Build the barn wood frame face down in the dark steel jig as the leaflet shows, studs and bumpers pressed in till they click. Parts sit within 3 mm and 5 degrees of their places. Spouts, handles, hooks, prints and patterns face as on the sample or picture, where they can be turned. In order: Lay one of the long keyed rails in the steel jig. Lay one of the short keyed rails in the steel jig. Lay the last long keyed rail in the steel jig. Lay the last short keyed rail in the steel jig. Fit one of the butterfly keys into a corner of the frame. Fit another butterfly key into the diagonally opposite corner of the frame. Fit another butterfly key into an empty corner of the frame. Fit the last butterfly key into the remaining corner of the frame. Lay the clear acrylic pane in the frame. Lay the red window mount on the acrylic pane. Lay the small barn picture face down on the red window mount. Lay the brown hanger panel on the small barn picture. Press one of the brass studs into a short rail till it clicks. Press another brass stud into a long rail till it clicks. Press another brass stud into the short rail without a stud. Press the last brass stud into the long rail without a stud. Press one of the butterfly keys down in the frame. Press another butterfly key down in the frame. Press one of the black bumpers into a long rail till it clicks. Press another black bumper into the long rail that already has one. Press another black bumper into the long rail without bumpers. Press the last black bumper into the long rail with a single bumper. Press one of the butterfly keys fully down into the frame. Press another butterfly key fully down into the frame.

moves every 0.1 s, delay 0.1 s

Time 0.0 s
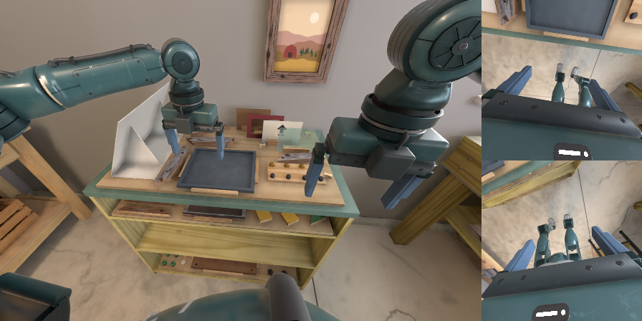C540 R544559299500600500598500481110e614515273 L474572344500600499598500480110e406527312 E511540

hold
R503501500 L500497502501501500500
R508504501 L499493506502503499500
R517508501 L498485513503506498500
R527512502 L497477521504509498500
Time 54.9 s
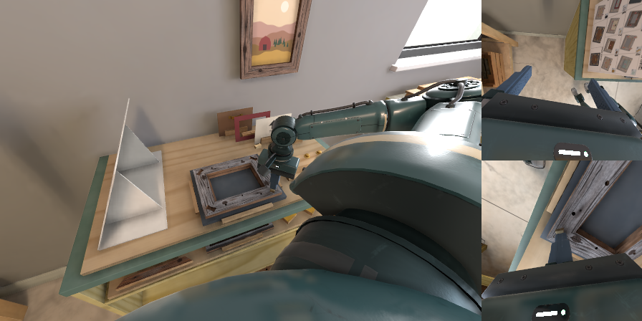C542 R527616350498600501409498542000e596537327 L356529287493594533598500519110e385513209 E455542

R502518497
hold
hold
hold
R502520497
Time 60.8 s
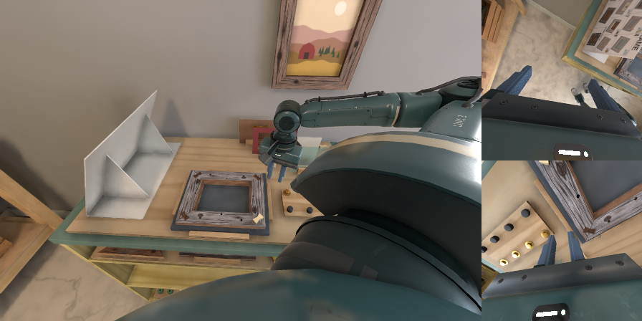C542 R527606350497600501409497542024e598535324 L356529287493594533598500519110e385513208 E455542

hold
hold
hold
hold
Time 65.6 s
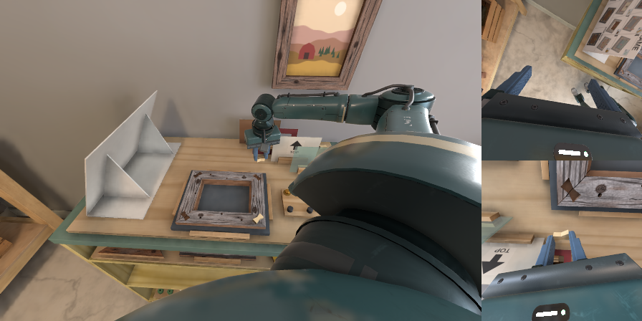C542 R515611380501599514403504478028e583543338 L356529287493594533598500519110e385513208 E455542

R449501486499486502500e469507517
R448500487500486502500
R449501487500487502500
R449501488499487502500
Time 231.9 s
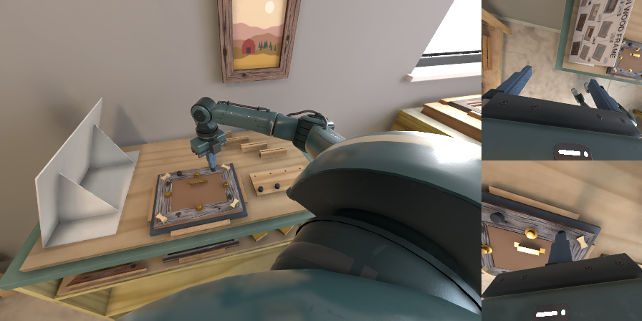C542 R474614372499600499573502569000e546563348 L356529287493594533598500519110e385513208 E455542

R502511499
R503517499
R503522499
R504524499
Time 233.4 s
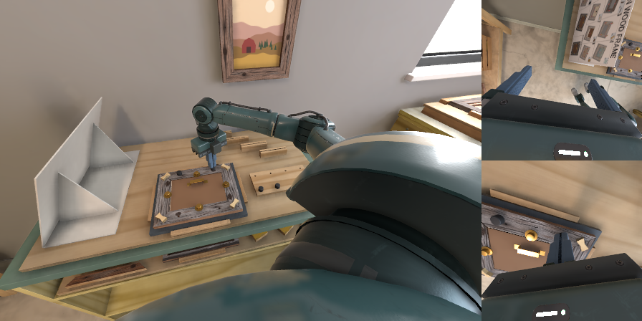C542 R473614372497600500573503568001e547564348 L356529287493594533598500519110e385513208 E455542

hold
hold
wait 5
R501501499
R501498499
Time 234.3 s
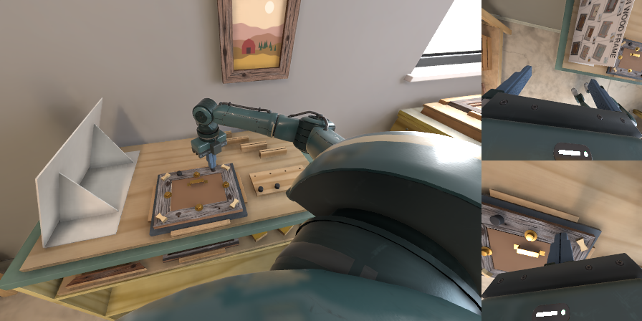C542 R473615373497600500573503568000e547564348 L356529287493594533598500519110e385513208 E455542

R500495500
R500493500
R500495500
hold
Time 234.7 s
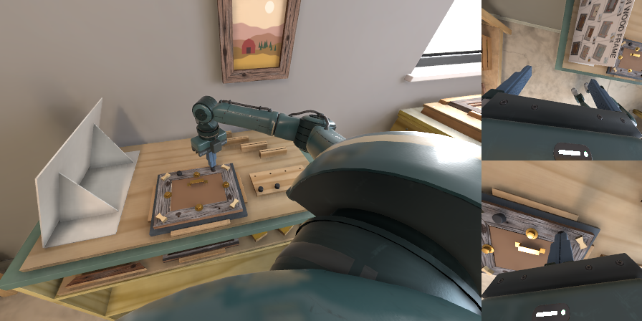C542 R474613372497600500573503568000e547563348 L356529287493594533598500519110e385513208 E455542

hold
hold
R500495500
R501490499500500500527
R509487495
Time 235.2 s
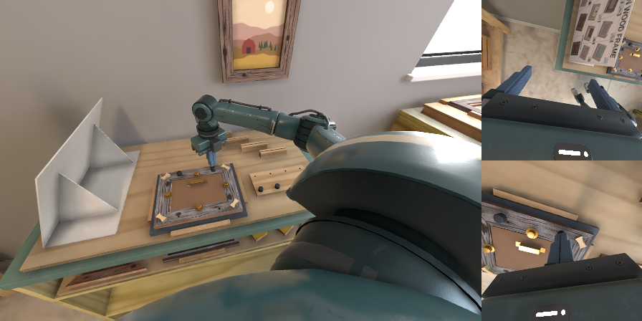C542 R474612372497600500573503569000e547563348 L356529287493594533598500519110e385513208 E455542

R520488489
R533495483500500499500
R541502479
R545507477
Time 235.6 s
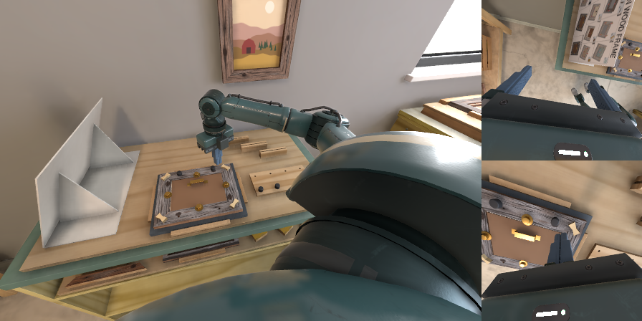C542 R482607368497600500573502568000e556560347 L356529287493594533598500519110e385513208 E455542

R544509477499500499500
R544509477
R543509478
R539508480
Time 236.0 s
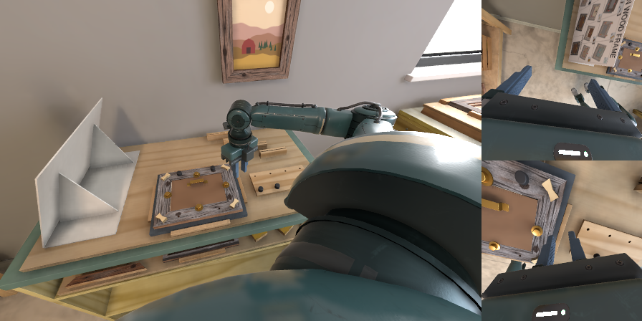C542 R501611358498600500573501568027e576553341 L356529287493594533598500519110e385513208 E455542

R532507483499500499500
R522505488
R513503493
R506501497
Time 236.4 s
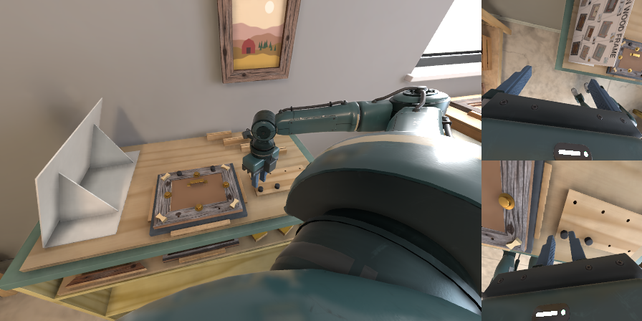C542 R516614351499600499573501568027e588542334 L356529287493594533598500519110e385513208 E455542

hold
hold
hold
hold
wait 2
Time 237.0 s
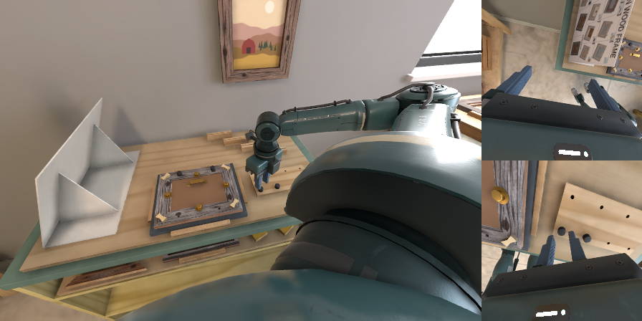C542 R517614350499600499573501568027e589540334 L356529287493594533598500519110e385513208 E455542

R500504501
R499508501
R499511501
R500513500
R501513500
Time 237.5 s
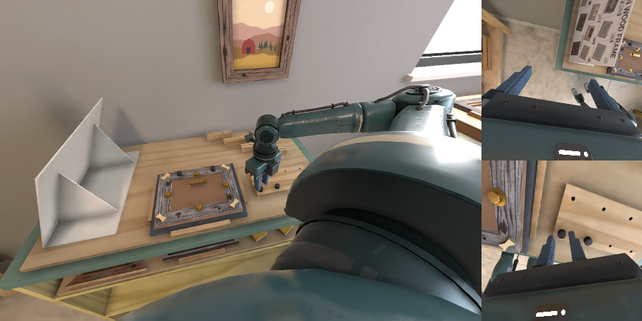C542 R517617351499600499573501568027e588542334 L356529287493594533598500519110e385513208 E455542

R500509500
R500504500
hold
hold
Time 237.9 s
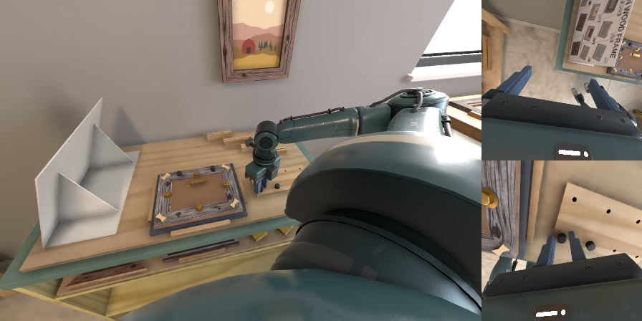C542 R517621350499600499573502568027e588543335 L356529287493594533598500519110e385513208 E455542

R500500500500500500473
hold
hold
hold
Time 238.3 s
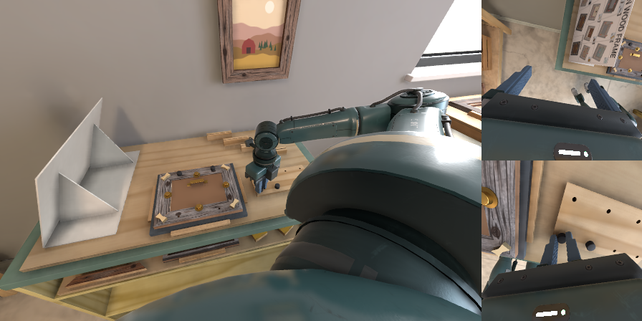C542 R517621350499600499573502568016e588543335 L356529287493594533598500519110e385513208 E455542

hold
hold
R500495500
R499490499
R491484496
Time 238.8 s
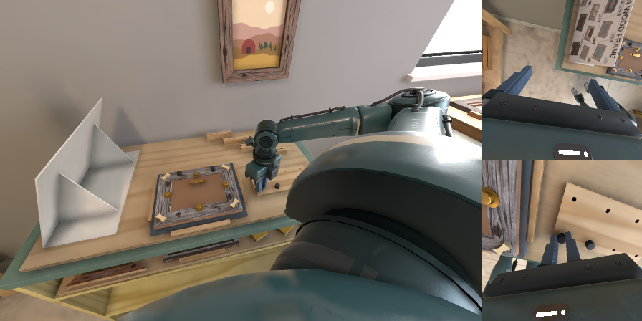C542 R517620350499600499573501568016e588543334 L356529287493594533598500519110e385513208 E455542

R480481492
R468485486
R459490482e469530517
R455494480e461532518
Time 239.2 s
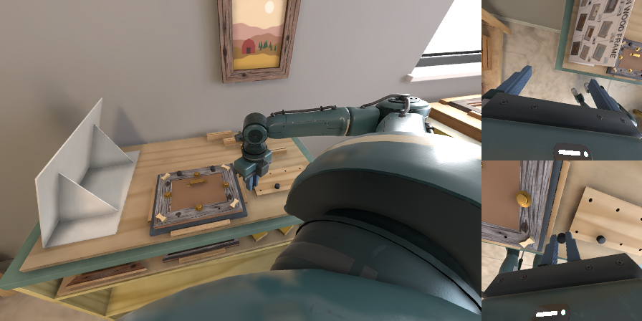C542 R506613346499600499573501568016e584548337 L356529287493594533598500519110e385513208 E455542

R454495480e456529517
R453495480
R454496480
R455496479
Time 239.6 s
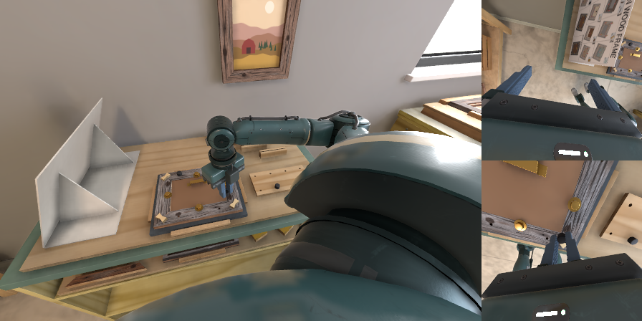C542 R486610337500600499573501568016e565561345 L356530287493594533598500519110e385513208 E455542

R455496480
R454496480
R455497480e449503501
R460499482e456495501
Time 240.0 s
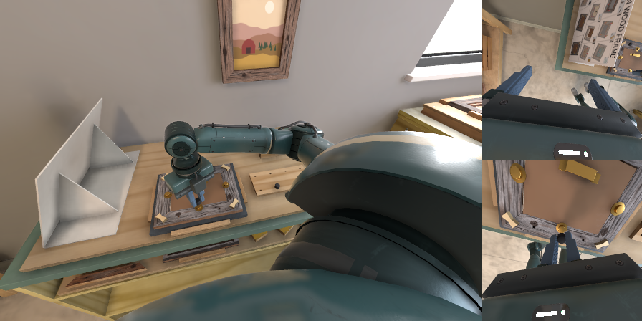C542 R467608328500600499573501569016e541569346 L356530287493594533598500519110e385513208 E455542

R468501486e465497498
R481506492
R493509497
hold
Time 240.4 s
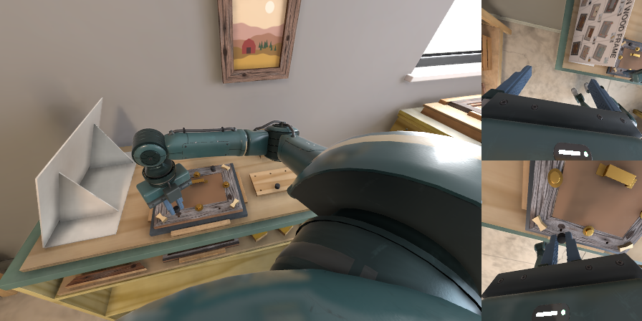C542 R455610323500600499573501569016e526568346 L356529287493594533598500519110e385513208 E455542

hold
R500500500
hold
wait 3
R500503500
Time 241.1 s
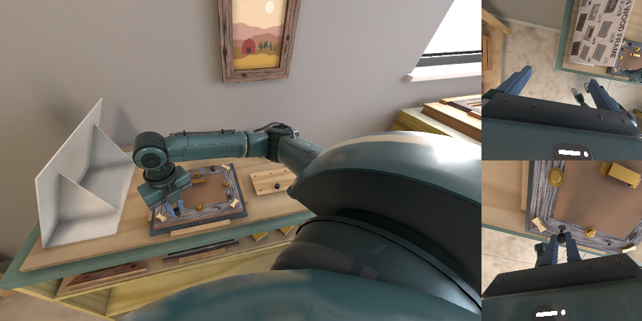C542 R455611323500600499573501569016e526569346 L356529287493594533598500519110e385513208 E455542

R500507500
R500509500
R500509500
R499509500
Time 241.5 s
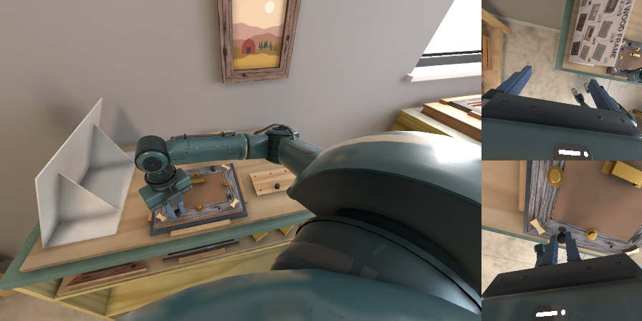C542 R455614323500600499573501569016e527570345 L356529287493594533598500519110e385513208 E455542

R499507500
R500505500
R501504500
hold
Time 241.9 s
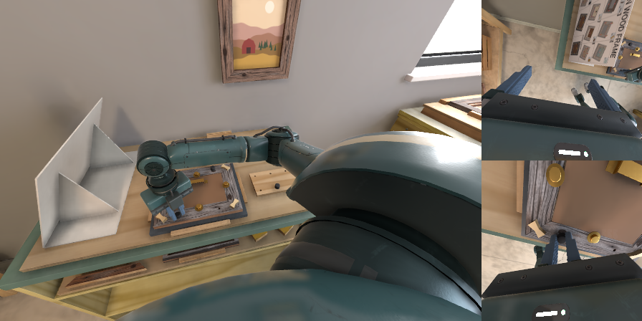C542 R455616323500600499573501569016e527571345 L356529287493594533598500519110e385513208 E455542

R500502500
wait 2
R500502500500499500510
R500502500500499500508
hold
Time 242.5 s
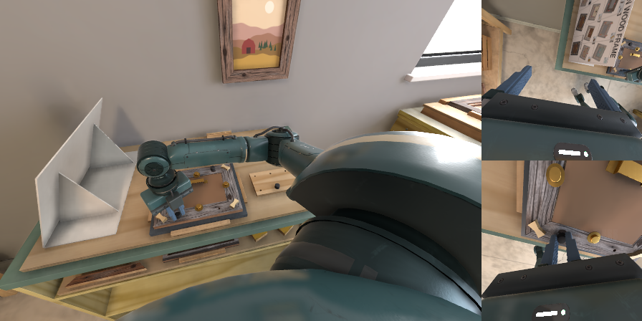C542 R455616323499600499573501569016e527571345 L356529287493594533598500519110e385513208 E455542

hold
hold
hold
hold
hold
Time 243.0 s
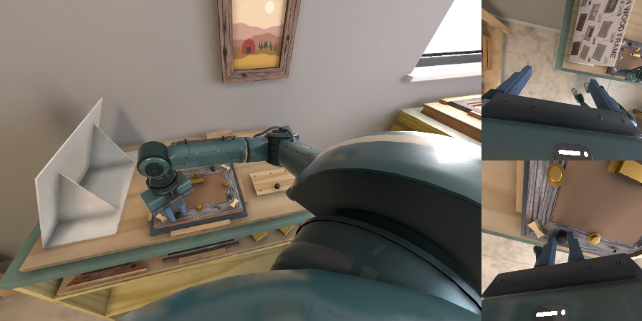C542 R455617323500600499572501569024e527571345 L356529287493594533598500519110e385513208 E455542

R500498500
R500495500
R500493500
R501492500
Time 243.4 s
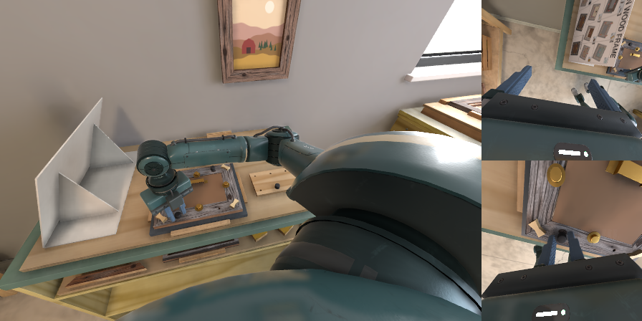C542 R455616323499600499572501569024e527571345 L356529287493594533598500519110e385513208 E455542

R501494500
R500497500
hold
R500500500500500500476
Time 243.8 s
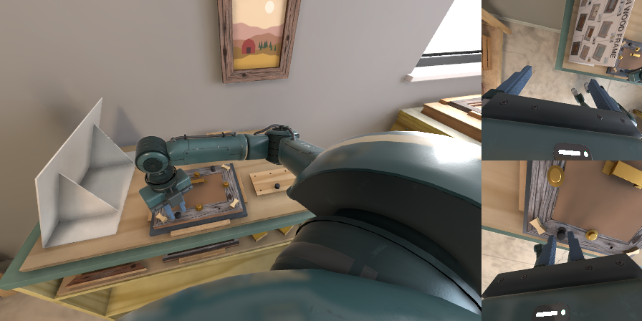C542 R455614323500600499572501569024e527570345 L356529287493594533598500519110e385513208 E455542

R500500500
hold
hold
hold
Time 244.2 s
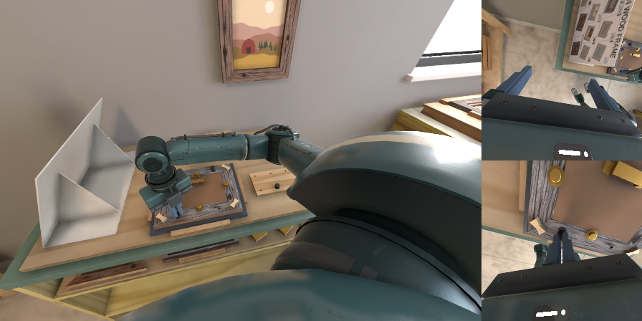C542 R455613323500600499572501569001e527570345 L356529287493594533598500519110e385513208 E455542

hold
R500501500
R500504500
R500507500
R501510500
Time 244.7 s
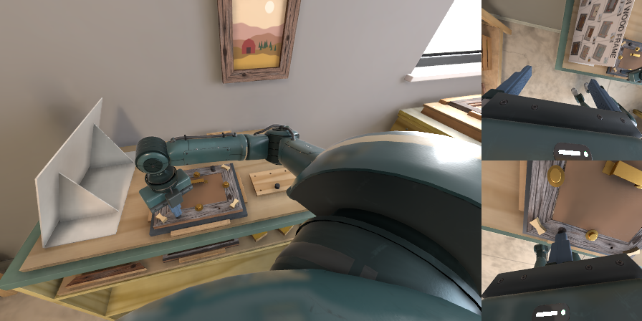C542 R455614323500600499572501569000e527570345 L356529287493594533598500519110e385513208 E455542

R502515500
R503519500
R504522500
R504523500
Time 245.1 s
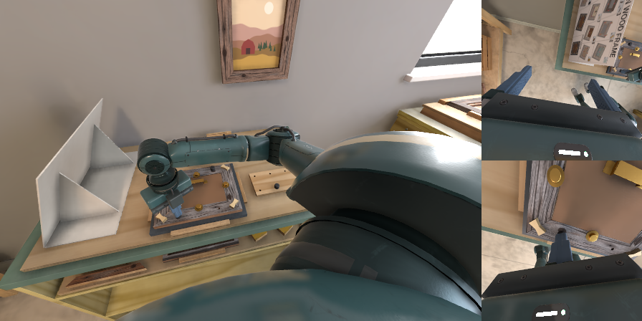C542 R454615323498600500572502569000e527571346 L356529287493594533598500519110e384514209 E455542

hold
hold
R503519500
R502515500
R501506500
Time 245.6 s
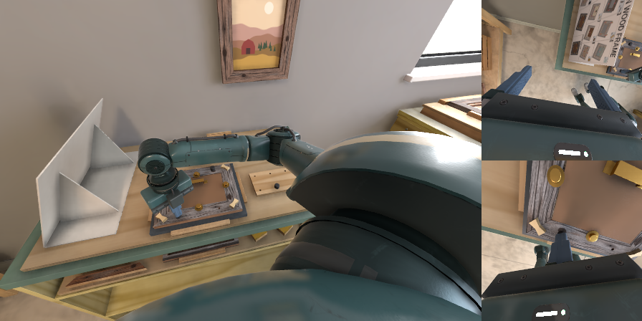C542 R455615323498600500572502569000e527571346 L356529287493594533598500519110e385514209 E455542

R501498500
R501493500
R500490500
R500493500
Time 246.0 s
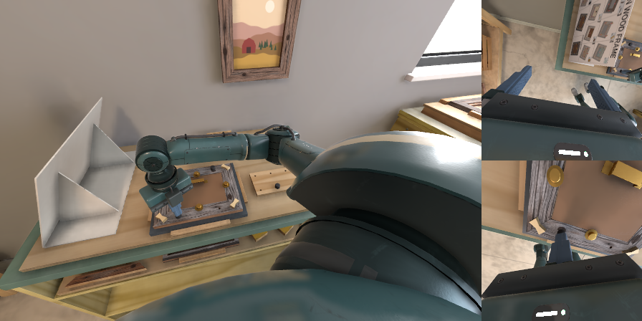C542 R455613323500600499572501569000e527570345 L356529287493594533598500519110e385513208 E455542

hold
hold
hold
R500496500
R503492501500501500527
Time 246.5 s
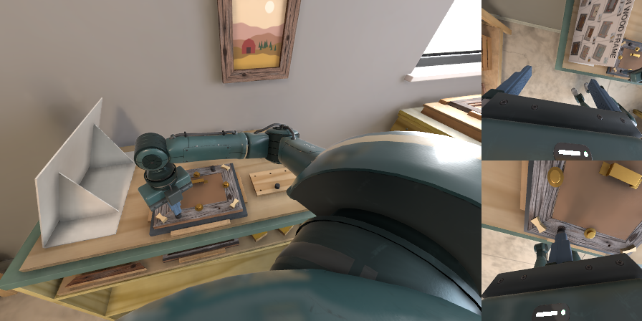C542 R455612323500600499572501569000e527570345 L356529287493594533598500519110e385513208 E455542

R514493506
R527496511500500500500
R537499515e541490506
R543501517
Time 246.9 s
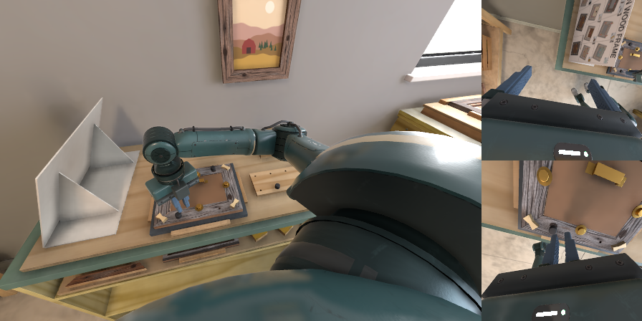C542 R461609325499600499573501569017e533568347 L356529287493594533598500519110e385513208 E455542

R546503518
R545503518
R546503519
R546504519
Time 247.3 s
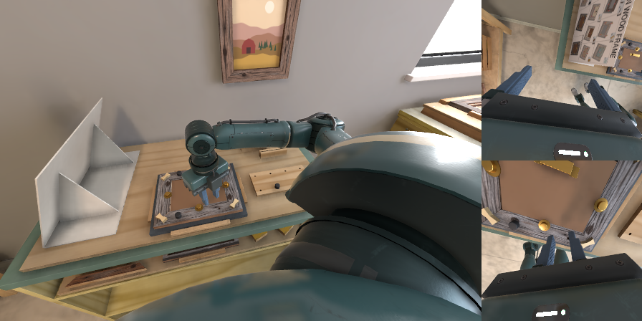C542 R480610333499600499573501569027e555562347 L356529287493594533598500519110e385513208 E455542

R546503518
R546503518
R545503518
R546503519
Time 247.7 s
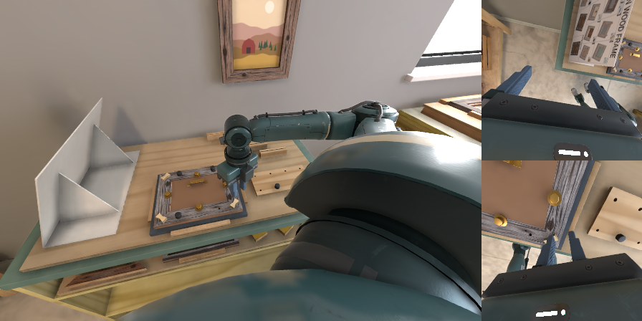C542 R501611341499600499573502569027e577552341 L356529287493594533598500519110e385513208 E455542

R546503519
R544503518
R539503516
R532502513
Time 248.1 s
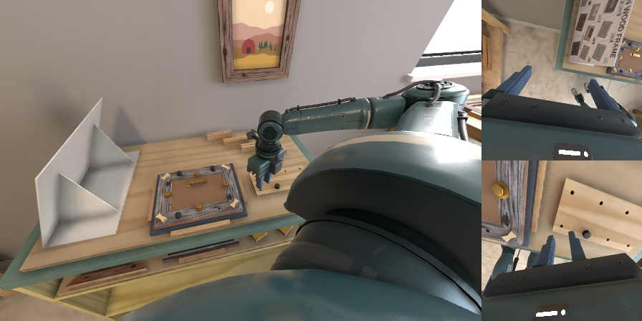C542 R520613350498600499573502568027e591537331 L356529287493594533598500519110e385513208 E455542

R522501509
R514501506
R507501502
hold
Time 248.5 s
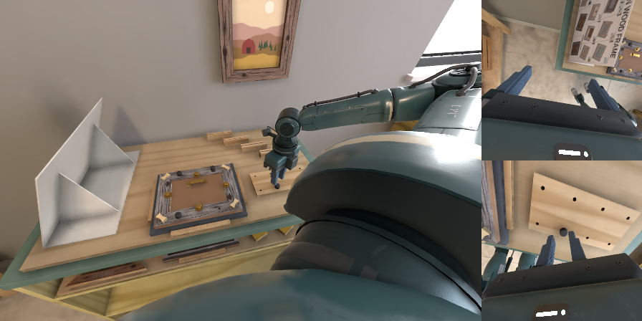C542 R531613354498600499573502568027e596530326 L356529287493594533598500519110e385513208 E455542

hold
hold
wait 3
R500504500
R500508500
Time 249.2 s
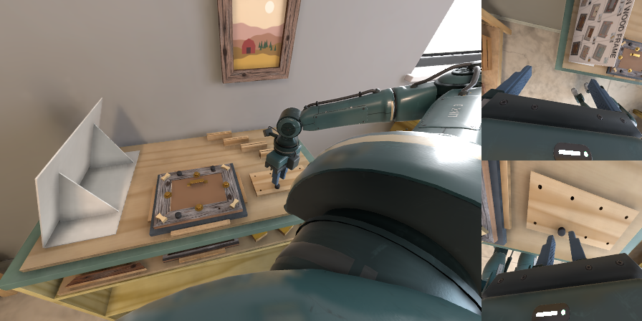C542 R531614354499600499573502568027e596530326 L356529287493594533598500519110e385513208 E455542

R500513500
R500515500
R500513500
R500509500
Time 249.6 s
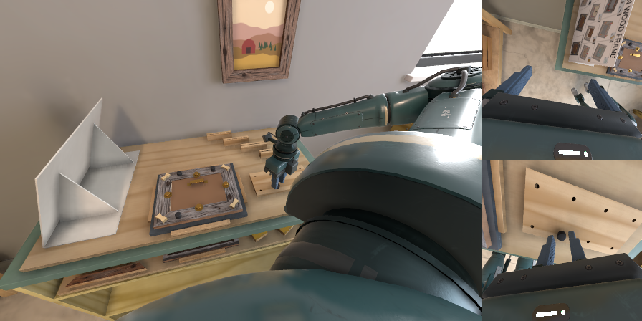C542 R531619354499600499573502568027e595531327 L356529287493594533598500519110e385513208 E455542

R500505500
hold
hold
R500500500500500500473
hold
